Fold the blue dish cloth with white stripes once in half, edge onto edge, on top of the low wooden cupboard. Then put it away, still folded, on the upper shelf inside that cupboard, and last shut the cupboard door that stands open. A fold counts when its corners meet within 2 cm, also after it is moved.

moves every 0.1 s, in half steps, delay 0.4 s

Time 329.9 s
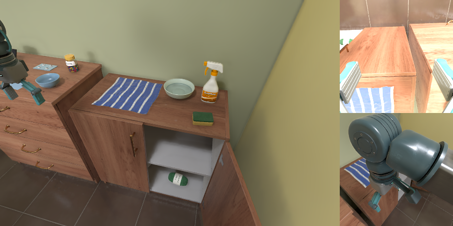C541 R383585366500600500403500523096e382536343

hold
B504500500
B514500500
B528500501
B542500501
B553499501
B560499501
B563500501
B562500501
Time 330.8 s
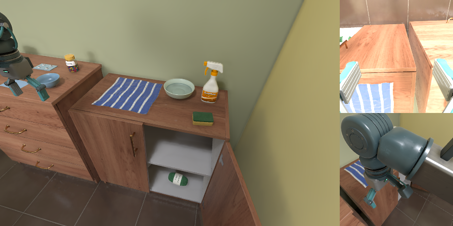C541 R384585373500600500403500523096e384536348

B558499501
B551499501
B540500501
B528500501
B513500500
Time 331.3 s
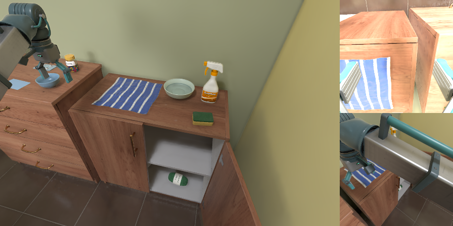C541 R391585405500600500403500523096e390536378

hold
hold
hold
hold
hold
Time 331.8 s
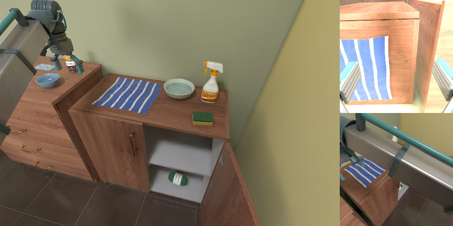C541 R395586421500600500403500523096e394536397

hold
R512506498500500500497
R528512496500500500489
R558526493
R581538489500500502482
R603548486
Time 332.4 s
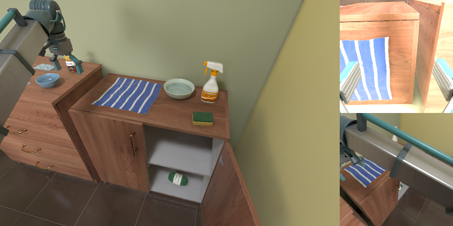C541 R394585420500600500403500523096e395536396

R615552484500500502490
R621554483
R621556485500502500486
R621556485
R621556485500502500487
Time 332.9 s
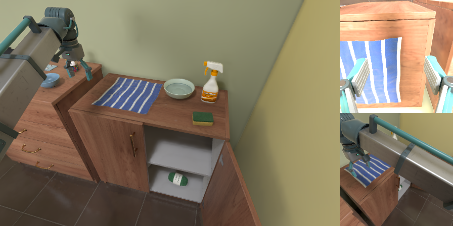C541 R410592418499600500403499523075e411544394

R621556483
R621554483500500502486
R621556483
R621554485502500500488
R615554486
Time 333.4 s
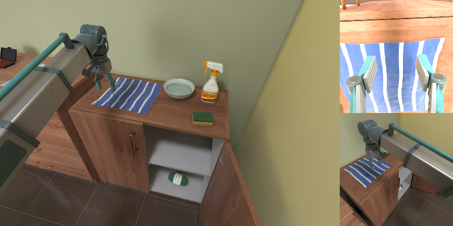C541 R436605415498600500403498524048e434554391

R605548485500502500495
R581538489
R555524491
R528512496
hold
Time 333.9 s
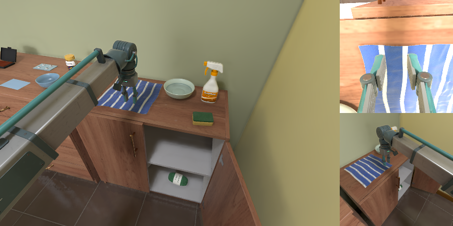C541 R463617411497600501403497524030e457565388

hold
hold
R503510504
R503522508
R506536509
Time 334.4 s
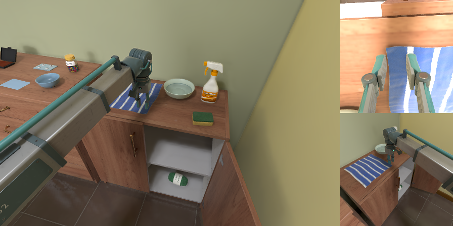C541 R472621410497600501403496524028e463567387

R506544509
R505544507
R503542506
R500534502
R500528500
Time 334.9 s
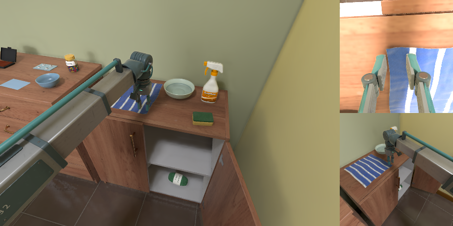C541 R473626411497600500403497524028e464572388

hold
R500512500
hold
hold
R500508500500500500490
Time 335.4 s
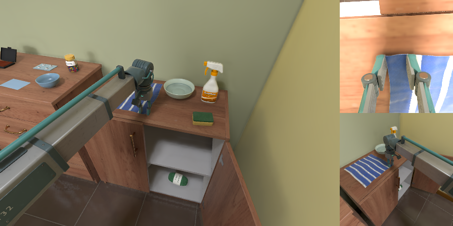C541 R473633412497600501403497524028e464577389

R500504500500500500490
R500504500500500500490
R502504500500500500490
R502504500500500500491
R500504500500500500491
R500504500500500500494
R500504500500500500495
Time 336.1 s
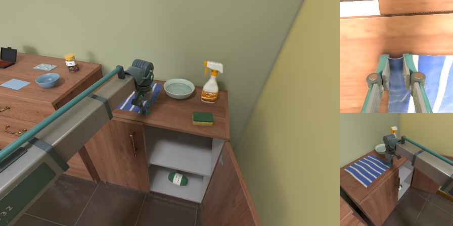C541 R473632412496600501403496524018e464577389

hold
hold
hold
R500502500
R492498501500498498500
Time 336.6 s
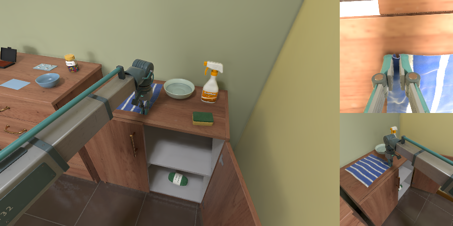C541 R473633412496600501403496524007e465577389

R480490503499498496500
R467480507499496494500
R457474509499496494500
R447474510496496490500
R437478512496498486500
R425484514495498481500
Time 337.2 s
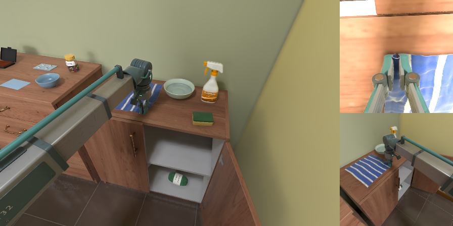C541 R471632412497600501403497523007e463577389

R417490515495500479500
R414494518494500477500
R412496518494500477500
R412498518496500476500
R412500518496500476500
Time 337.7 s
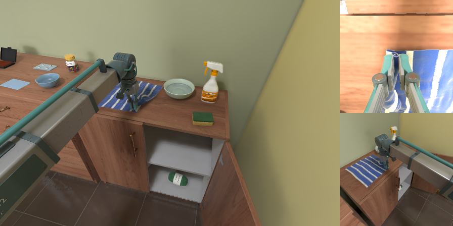C541 R456627415509600498403509521007e443573393

R412502518497500478500
R412504518495500481500
R412506518495500481500
R417506515495500483500
R431504513498500486500
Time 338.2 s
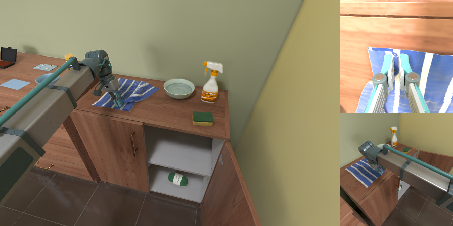C541 R437626419527596494406527521007e418574398

R451502510498500490500
R473502506
hold
hold
hold
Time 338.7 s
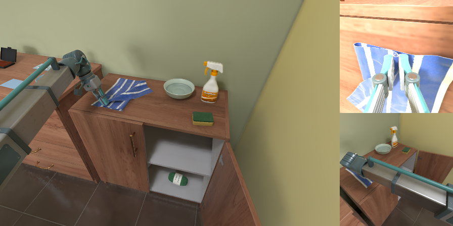C541 R420627422539592492410539520007e398577402

R488502500
R474504502500500498500
R458508503
R452510504499500496500
R458514503
R468514503
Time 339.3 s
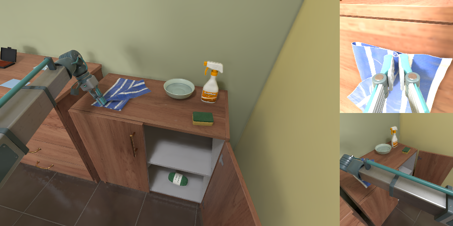C541 R418628422539592492411540520007e394577402

R484510503
hold
hold
hold
R498492500
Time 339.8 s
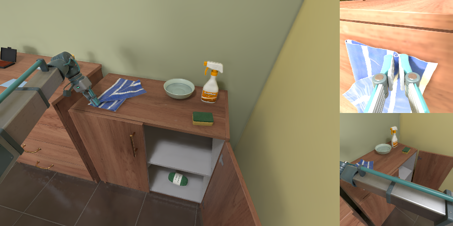C541 R409630423541591491411542519006e387580403

R498480500
R496466501
R492458503
R481464507
R471476509
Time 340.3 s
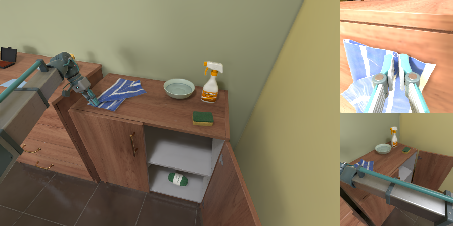C541 R409629423541591491411542519006e386579403

R467490509
R473498508
R483502505
hold
hold
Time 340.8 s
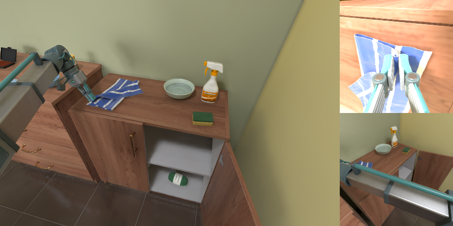C541 R404623425541591491411542519007e383573405

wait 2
R500508500
R500518500
R500528500
R502532500
R502532500
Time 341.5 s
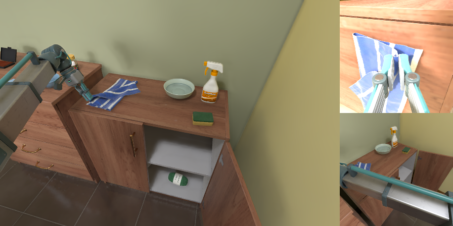C541 R402623425541591491411542519007e381574405

R502528498
R500518498
hold
hold
hold
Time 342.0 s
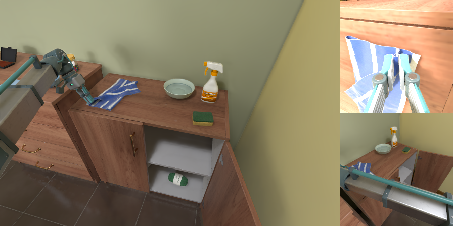C541 R402628425541591491411542519006e381578405

R500500500500500500511
hold
hold
hold
R498494502500502500500
R494482503500508502500
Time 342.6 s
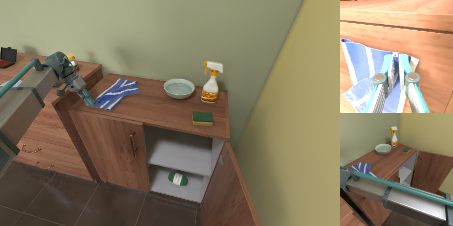C541 R402630425541591491411542519011e381580405

R491466507501516506504
R490450514502526510500
R504440528504526515500
R530438546507520521500
R556442562510510525500
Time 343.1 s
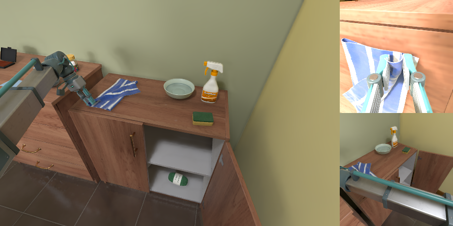C541 R402629425540591490412542522018e381578406

R576450573510504527500
R590460579510500527500
R597470578510500525503
R603482577510500523504
R607494574509500519500
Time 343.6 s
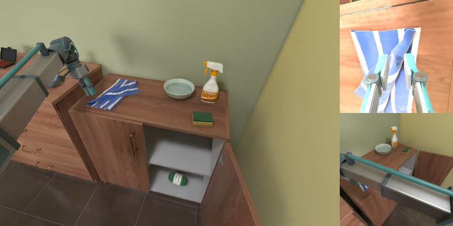C541 R407616434526596490411528536022e395564416

R604502570509500517504
R599504565506500515500
R581502554506500513500
R561500541504500510500
R536500523503500506500
